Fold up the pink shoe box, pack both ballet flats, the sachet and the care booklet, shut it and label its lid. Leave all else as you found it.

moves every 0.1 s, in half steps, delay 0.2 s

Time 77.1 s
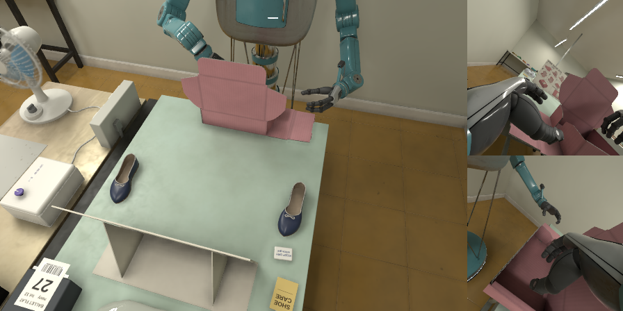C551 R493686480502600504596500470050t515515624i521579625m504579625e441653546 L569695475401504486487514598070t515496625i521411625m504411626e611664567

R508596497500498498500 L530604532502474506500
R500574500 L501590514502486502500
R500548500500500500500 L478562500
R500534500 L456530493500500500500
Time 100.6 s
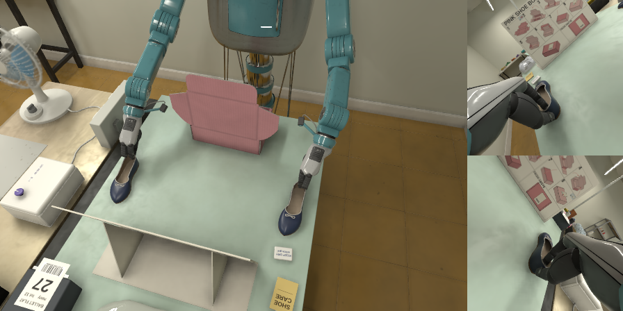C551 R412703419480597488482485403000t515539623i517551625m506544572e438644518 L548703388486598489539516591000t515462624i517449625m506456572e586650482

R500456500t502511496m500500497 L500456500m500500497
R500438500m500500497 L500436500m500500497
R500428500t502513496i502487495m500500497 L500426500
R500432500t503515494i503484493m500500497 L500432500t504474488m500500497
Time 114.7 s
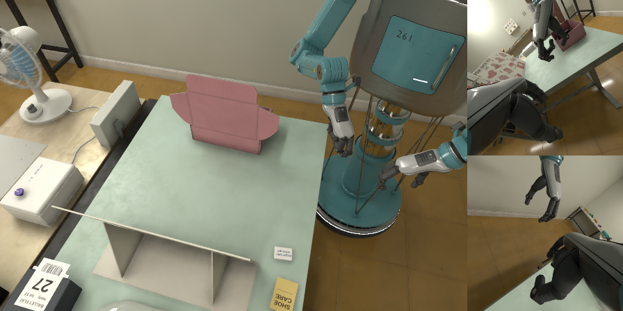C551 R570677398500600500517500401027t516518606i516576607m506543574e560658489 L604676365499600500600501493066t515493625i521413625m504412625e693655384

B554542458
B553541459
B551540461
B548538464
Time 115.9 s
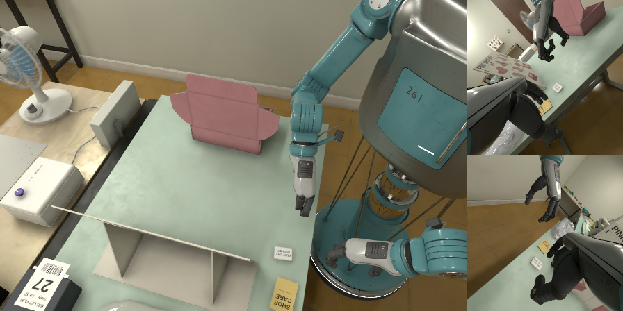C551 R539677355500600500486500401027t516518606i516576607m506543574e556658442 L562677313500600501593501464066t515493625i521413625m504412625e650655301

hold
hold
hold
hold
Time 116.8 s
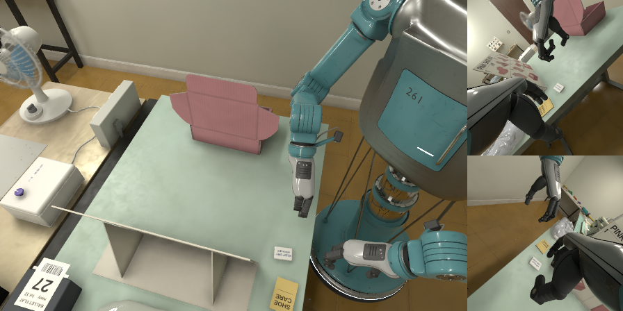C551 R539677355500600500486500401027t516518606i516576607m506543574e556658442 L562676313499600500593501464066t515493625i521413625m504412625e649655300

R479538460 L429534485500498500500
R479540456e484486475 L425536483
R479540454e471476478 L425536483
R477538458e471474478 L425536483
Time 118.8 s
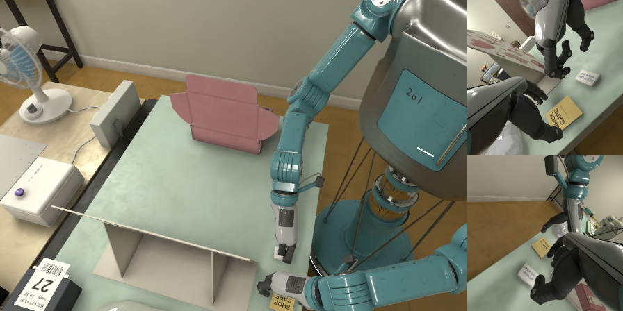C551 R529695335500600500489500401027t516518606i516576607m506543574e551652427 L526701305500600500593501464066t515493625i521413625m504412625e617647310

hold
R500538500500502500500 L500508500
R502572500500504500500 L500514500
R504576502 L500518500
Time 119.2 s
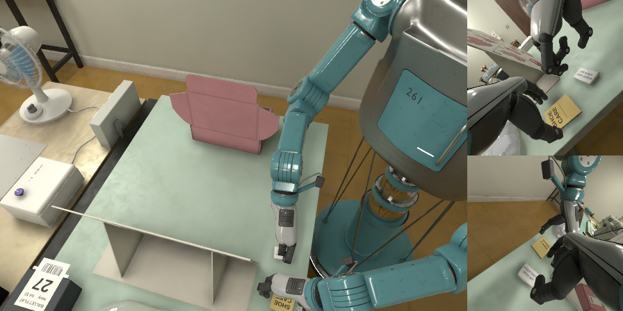C551 R529697335500600500488500401027t516518606i516576607m506543574e552652427 L526702305499600500593501464066t515493625i521413625m504412625e617647310

R502556500500502502500 L500516500
R500542500 L500518500
R500530500 L500516500
R500516500 L500510500
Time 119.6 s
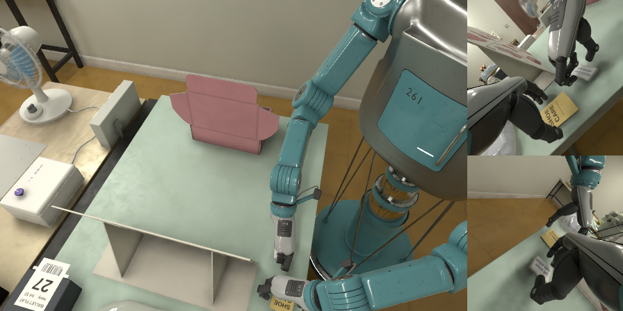C551 R529710335500600500487500401027t516518606i516576607m506543574e555654426 L526705305499600500593501464066t515493625i521413625m504412625e617648310

R500506500
Ri500500501
Rt501502500i500498501 Lt500499500i500502500m500503500
Rt501504500i500496501 Lt500497500i500505500m500505500
Rt501504500i501495500 Lm500505500
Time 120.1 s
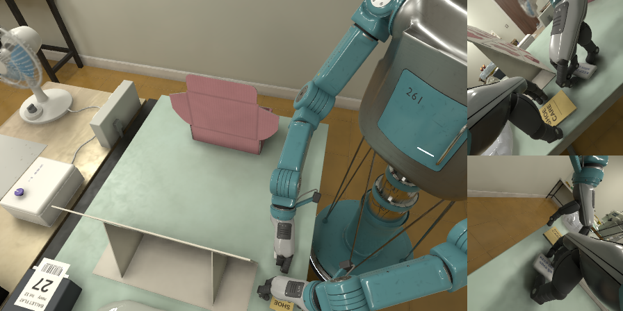C551 R529712335500600500487500401027t516518606i516576607m506543574e556654425 L526707305499600500593501464066t515493625i521413625m504412625e616648311

Rt500503500i500495500 Lt500497500i500505500m500505500
Rt500502500i500496500 Lt500497500i500505500m500505500
Rt500501501i500501501 Lt500497500i500505500m500505500
Rt500499500i500499500m500500499 Lt500497500i500505500m500505500
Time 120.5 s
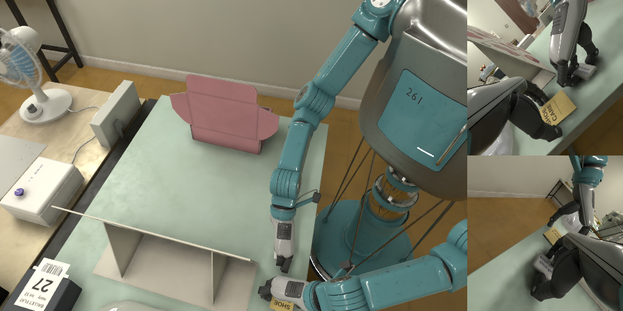C551 R529712335500600500487499401020t517522606i517571607m506543574e556654425 L526707305499600500593501464056t515490625i521419625m504419625e616648311

Rt500501499i500497499m500500497 Lt500496500i500505500m500505500
Rt500502499 Lt500501500i500505500m500505500
Rt500504500i500496500m500500497 Lt500496499i500502499m500501499
Rm500500497 Lt500493499i500503499
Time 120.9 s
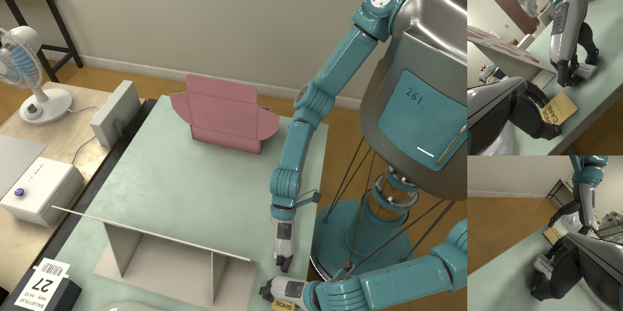C551 R529712335500600500487500401020t517522606i517569606m506543572e556654425 L526707305499600500593501464049t515488625i521424626m504424626e616648311

Ri500496500m500500497 Lt500490499i500503499m500501499
Rt501504499i501495499m500500497 Lt500493500i500504500m500503500
L498502500t500494500i500504500m500504500
Rm500500497 L500502500t500494500i500505500m500504500
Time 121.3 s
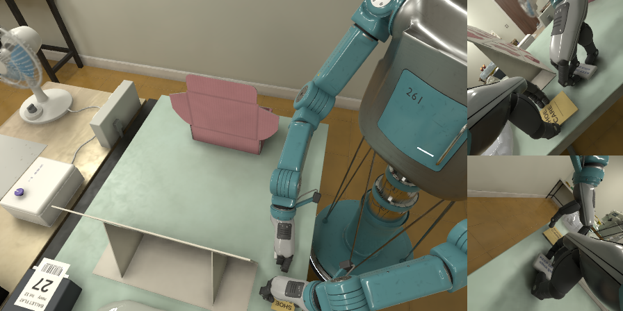C551 R529712335500600500487500401018t516523606i517569607m506543569e556654425 L526706305499600500593501464043t515484624i521426625m504425625e616648311

L500502500t500493499
Rt500503499m500500497 Lt500492499i500505499m500504499
L500500500t501491499i500506499
Lt501490498m500505499
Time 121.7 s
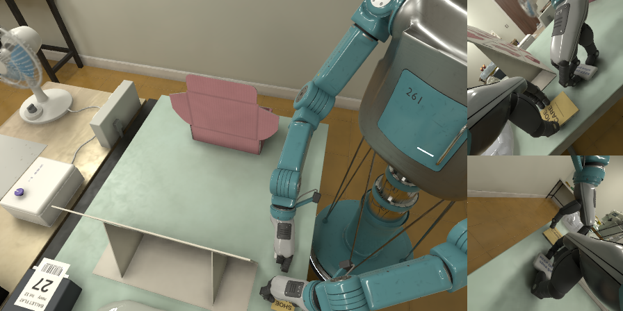C551 R529712335500600500487500401017t517524606i517569607m506544565e556654425 L526706305499600500593501464039t515482624i521429625m504427625e616648311

Rm500501499 Lt501489498i500507499
R500502502 L500496500t501488498m500505499
R500496502 L500488500t501486497i500508498m500506498
R500484502 L500478500
R500466500 L500460500t501484497i500509497
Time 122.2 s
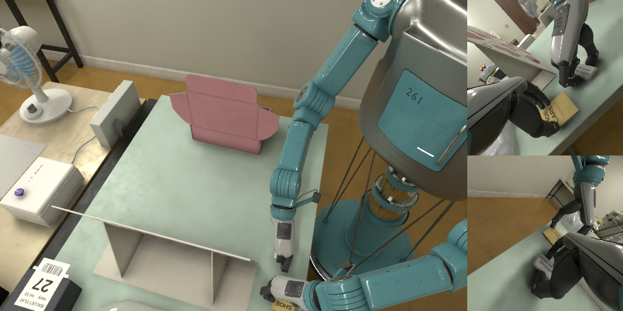C551 R529712335500600500487500401018t517524606i517569607m506544563e556654426 L526706305499600500593501464038t515482624i521430625m504427625e617648311

R500452498 L500444500
R500446500 L498446500t502482496i499510497m500507498
R500448500 L498462500
R500466500 L500480500t502481496i499511497
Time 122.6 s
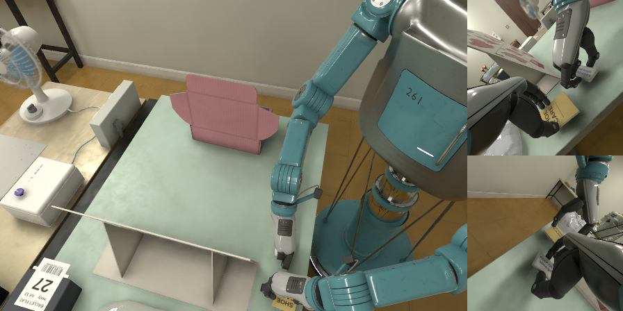C551 R529706335500600500487500401018t517524606i517569607m506544563e554654427 L526698305499600500593501464038t514482624i521430625m504427625e618647309

R500486500
hold
hold
hold
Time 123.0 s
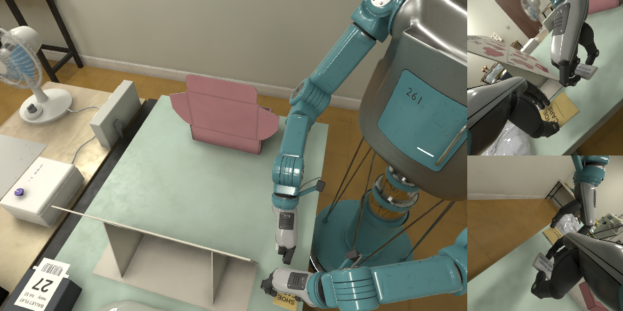C551 R529699335500600500487500401018t517524606i517569607m506544563e553653427 L526693305499600500593501464038t514482624i521430625m504427625e618647308

hold
R500484500 L508478499
R500466500 L520456499
R504450504 L542448503500504500500
R509446513500498500500 L563454510502506500500
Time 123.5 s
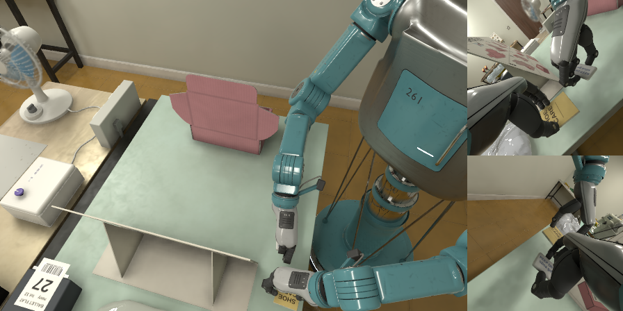C551 R529697335500600500487500401018t517524606i517569607m506544563e552653427 L527690305499600500593501464038t514482624i521430625m504427625e619647307

R518448525500496500500 L577464517502508500500
R528454534500496498500 L585474524500510498500
R531462540500496498500 L586482526500510498500
R531466540500496500500 L585484524500510498500
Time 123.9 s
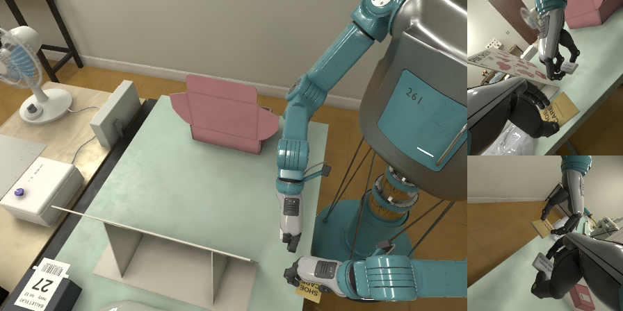C551 R532686338500600500488499401018t517524606i517569607m506544563e550652430 L541681308499600500592501460038t514482624i521430625m504427625e629650303

R529472538502496500500 L579486523500512498500
R526476534502496500500 L573488521500512498500
R522480530500496498500 L561492518502510498500
R518484523500496498500 L547494513502508498500
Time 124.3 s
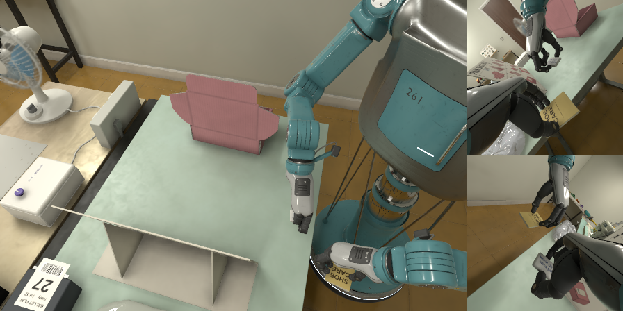C551 R539679347499600500491500400018t517524606i517569607m506544563e550654439 L559677313499600499588501453038t514482624i521430625m504427625e646654299

R509490513 L528496508500506498500
R502498504502498500500 L510498503
R500500500
hold
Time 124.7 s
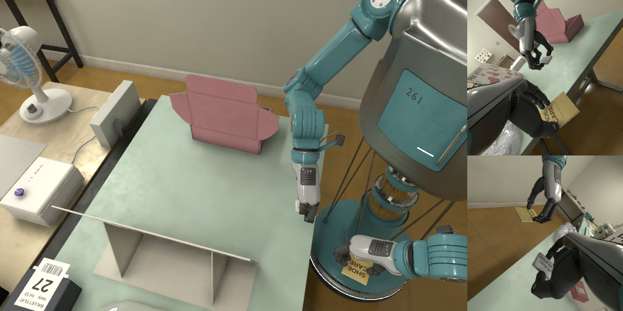C551 R541676351500600500493500400018t517524606i517569607m506544563e550654441 L566676315500600499586500449038t514482624i521430625m504427625e651654298

hold
B498498501
B494495504
B488489508
B481483512
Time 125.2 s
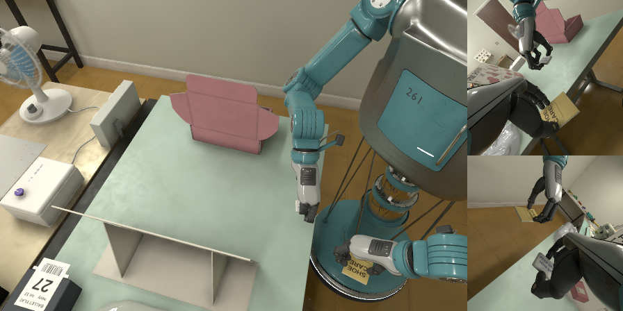C551 R542677351500600500494500400018t517524606i517569607m506544563e550654442 L566677315500600500586500449038t514482624i521430625m504427625e652654299

B475478516
B470473520
B465468524
B460463527
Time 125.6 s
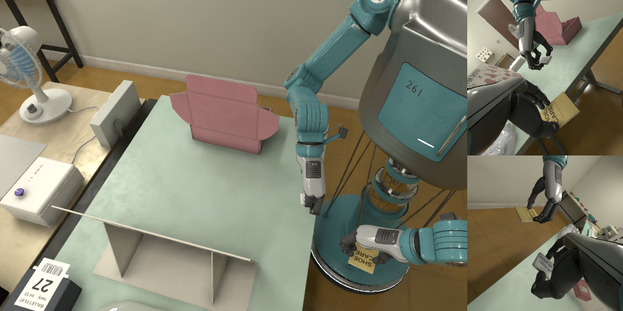C551 R546677357500600500497500400018t517524606i517569607m506544563e551654448 L572677323500600500588500452038t514482624i521430625m504427625e658654309

B457460529
B454457531
B452455533
B450454534
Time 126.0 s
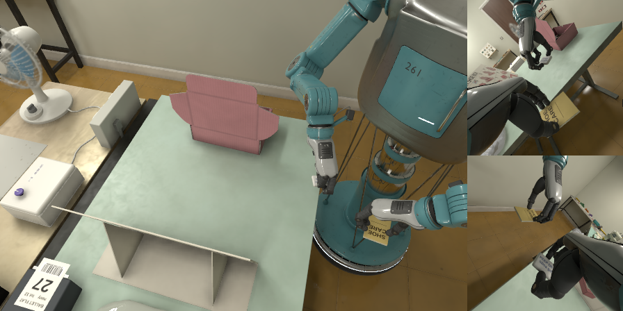C551 R558676375500600500506500400018t517524606i517569607m506544563e555654468 L586676342500600500592500460038t514482624i521430625m504427625e675654340

B449453535
B449453535
B450453534
B451455532
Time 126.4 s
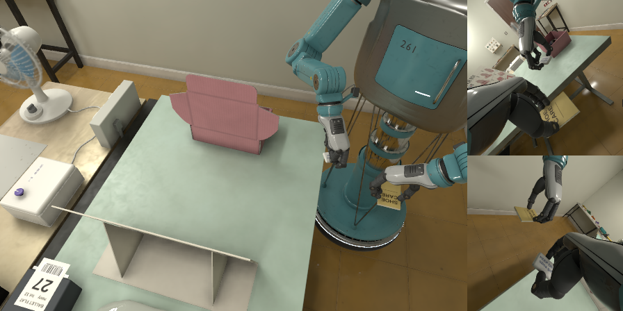C551 R568676393500600500515500401018t517524606i517569607m506544563e556654483 L599676363500600500595500469038t514482624i521430625m504427625e686654365

B454457531
B457460529
B460464527
B465468524
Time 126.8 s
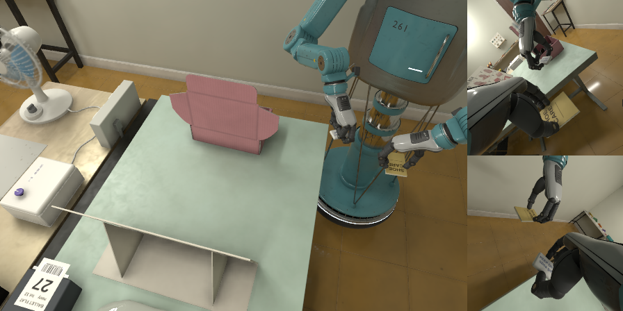C551 R576676414500600500525500403018t517524606i517569607m506544563e556654502 L611676388500600500598500478038t514482624i521430625m504427625e697654398

B470472521
B475477517
B481483512
B487489508
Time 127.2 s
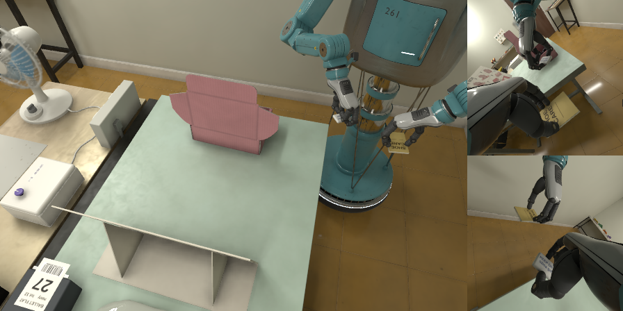C551 R582676432500600500533500406018t517524606i517569607m506544563e554654519 L618676408500600500599500487038t514482624i521430625m504427625e704654428

B493495504
B499496502
B502492503
B502483505
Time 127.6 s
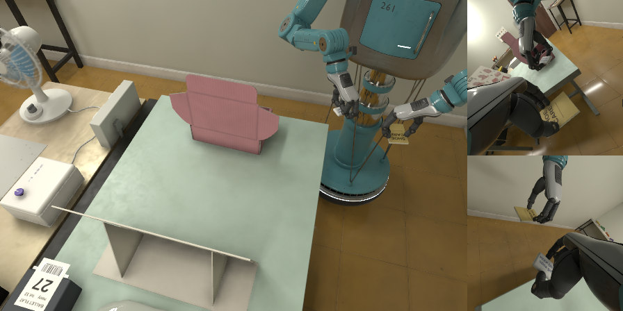C551 R583676437500600500535500406018t517524606i517569607m506544563e553654522 L620676414500600500599500489038t514482624i521430625m504427625e705654433

B502474508
B503466510
B505459513
B506453515
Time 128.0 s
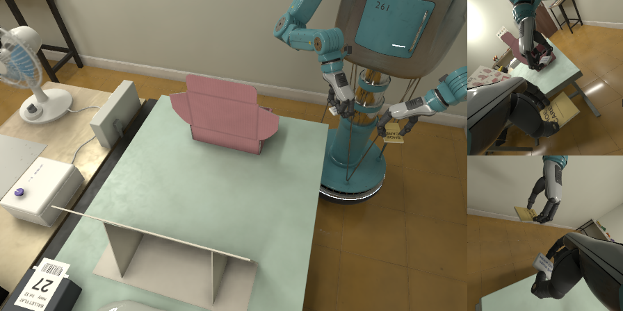C551 R577676439500600500537500407018t517524606i517569607m506544563e544654525 L615676417500600500600500490038t514482624i521430625m504427625e698654439

B506447517
B507441518
B508437519
B508434520
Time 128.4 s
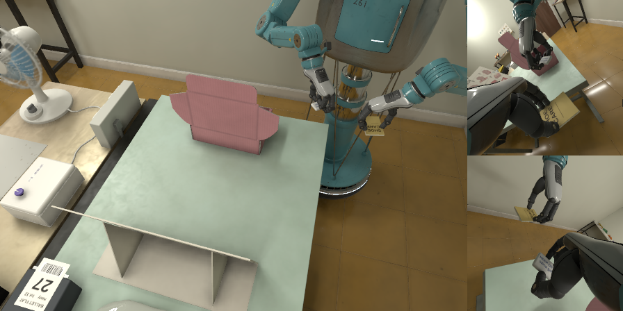C551 R562676445500600500541500409018t517524606i517569607m506544563e524654530 L600677426500600500600500495038t514482624i521430625m504427625e681654452

B509432521
B509431522
B509431522
L500500500 B509431521
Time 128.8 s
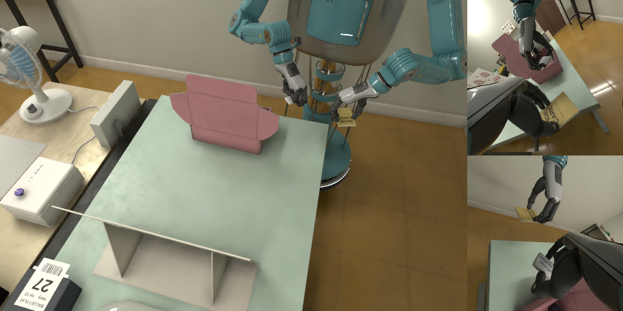C551 R541676453500600500547500412018t517524606i517569607m506544563e497654535 L580676436500600500600500501038t514482624i521430625m504427625e659654468

B508433521
B508436520
B508440518
B507445517
